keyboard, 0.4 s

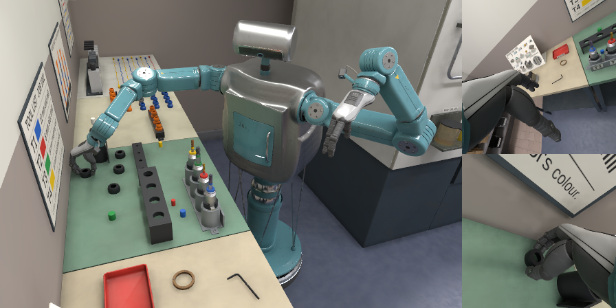R -516 734 1040, 0 100 0, -99 0 17, 41, tips 15 19 124, 24 74 126, 6 75 126. L 297 423 767, 0 100 0, 65 0 76, 96, tips 15 12 123, 21 -106 124, 4 -106 125. Base. Camera 1604, 2 52 85, 100 -4 0

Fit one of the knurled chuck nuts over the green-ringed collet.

R> f1 x22 thumb 1 18 -4 index -1 -9 -2 middle 0 -8 -3
